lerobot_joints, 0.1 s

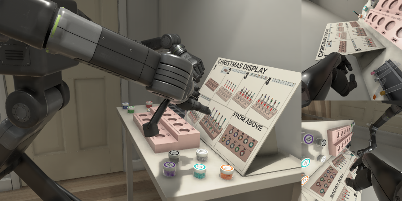R joints 97 59 -119 86 -6 46 8, 533 -217 178, 71 50 -50, -58 82 0, 12, tips 15 28 124, 15 66 126, 6 44 74, -10 41 65, -22 39 59. L joints 46 56 -43 102 69 -53 -38, 542 264 150, 43 15 -89, -45 89 -7, 2, tips 17 -34 106, 18 -60 108, 7 -43 74, -10 -40 66, -22 -39 59. Torso joints 304. Base. Camera 488 -840 367, -13 96 -26, 99 13 0
{"right_j1.pos": 97.1, "right_j2.pos": 59.2, "right_j3.pos": -118.7, "right_j4.pos": 86.3, "right_j5.pos": -5.7, "right_j6.pos": 46.3, "right_j7.pos": 7.8, "right_grip.pos": 12, "right_thumb_x.pos": 14.9, "right_thumb_y.pos": 28.2, "right_thumb_z.pos": 124.3, "right_index_x.pos": 15.2, "right_index_y.pos": 65.9, "right_index_z.pos": 125.5, "right_middle_x.pos": 5.8, "right_middle_y.pos": 43.8, "right_middle_z.pos": 74.5, "right_ring_x.pos": -9.6, "right_ring_y.pos": 40.5, "right_ring_z.pos": 65.5, "right_little_x.pos": -21.6, "right_little_y.pos": 39.1, "right_little_z.pos": 59.1, "left_j1.pos": 46.4, "left_j2.pos": 56.3, "left_j3.pos": -43.4, "left_j4.pos": 102.5, "left_j5.pos": 68.6, "left_j6.pos": -52.8, "left_j7.pos": -37.6, "left_grip.pos": 2, "left_thumb_x.pos": 17.4, "left_thumb_y.pos": -34.1, "left_thumb_z.pos": 106.1, "left_index_x.pos": 18.3, "left_index_y.pos": -59.5, "left_index_z.pos": 107.8, "left_middle_x.pos": 6.6, "left_middle_y.pos": -43.3, "left_middle_z.pos": 73.7, "left_ring_x.pos": -10.1, "left_ring_y.pos": -40.3, "left_ring_z.pos": 65.7, "left_little_x.pos": -21.6, "left_little_y.pos": -39.1, "left_little_z.pos": 59.4, "t1.pos": 303.6, "forward.pos": 0.0, "left.pos": 0.0, "turn_left.pos": 0.0}

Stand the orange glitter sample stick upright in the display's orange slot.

{"right_j1.pos": 97.1, "right_j2.pos": 59.2, "right_j3.pos": -118.7, "right_j4.pos": 86.3, "right_j5.pos": -5.7, "right_j6.pos": 46.3, "right_j7.pos": 7.8, "right_grip.pos": 12, "right_thumb_x.pos": 14.9, "right_thumb_y.pos": 28.2, "right_thumb_z.pos": 124.3, "right_index_x.pos": 15.0, "right_index_y.pos": 65.6, "right_index_z.pos": 125.4, "right_middle_x.pos": 5.7, "right_middle_y.pos": 44.0, "right_middle_z.pos": 74.7, "right_ring_x.pos": -9.6, "right_ring_y.pos": 40.5, "right_ring_z.pos": 65.6, "right_little_x.pos": -21.5, "right_little_y.pos": 39.1, "right_little_z.pos": 59.1, "left_j1.pos": 47.2, "left_j2.pos": 54.5, "left_j3.pos": -43.7, "left_j4.pos": 96.0, "left_j5.pos": 74.6, "left_j6.pos": -56.8, "left_j7.pos": -37.2, "left_grip.pos": 5, "left_thumb_x.pos": 17.4, "left_thumb_y.pos": -33.1, "left_thumb_z.pos": 106.2, "left_index_x.pos": 18.2, "left_index_y.pos": -60.6, "left_index_z.pos": 107.9, "left_middle_x.pos": 6.4, "left_middle_y.pos": -43.3, "left_middle_z.pos": 74.2, "left_ring_x.pos": -10.1, "left_ring_y.pos": -40.4, "left_ring_z.pos": 65.6, "left_little_x.pos": -21.4, "left_little_y.pos": -39.1, "left_little_z.pos": 59.5, "t1.pos": 303.5, "forward.pos": 0.1, "left.pos": 0.0, "turn_left.pos": 0.0}
